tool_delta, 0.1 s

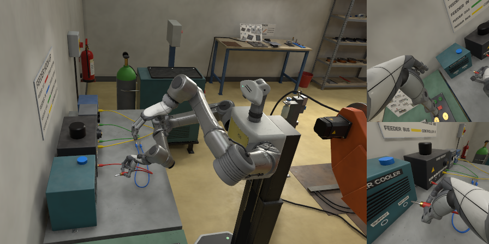R -216 999 1198, -48 82 -31, -55 -1 83, 2, tips 18 38 122, 19 62 123, 7 49 67, -11 46 60. L -71 613 993, 0 100 0, 97 0 23, 104, tips 9 10 133, 25 -112 135, 6 -113 135, -11 -113 131. Base. Camera 2019, 5 48 87, 100 -9 0

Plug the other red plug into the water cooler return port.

R494504534489498516498t502524490i505477486m500500500r500500500 L500500500500500500500 B500500500
